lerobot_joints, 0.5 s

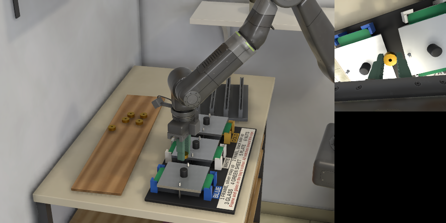R joints -35 47 84 0 49 -140, 524 247 83, 0 0 -100, -8 -100 0, 24. Torso joints 469. Base. Camera 17 1526 948, 35 -81 -47, -92 -39 -2
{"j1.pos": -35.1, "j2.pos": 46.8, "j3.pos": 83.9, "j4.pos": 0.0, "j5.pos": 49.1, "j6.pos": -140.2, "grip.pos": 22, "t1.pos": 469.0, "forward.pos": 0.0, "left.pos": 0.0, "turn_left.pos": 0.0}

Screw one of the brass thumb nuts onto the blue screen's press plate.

{"j1.pos": -37.4, "j2.pos": 45.8, "j3.pos": 85.5, "j4.pos": 0.1, "j5.pos": 48.8, "j6.pos": -141.6, "grip.pos": 0, "t1.pos": 469.0, "forward.pos": 0.0, "left.pos": 0.0, "turn_left.pos": 0.0}
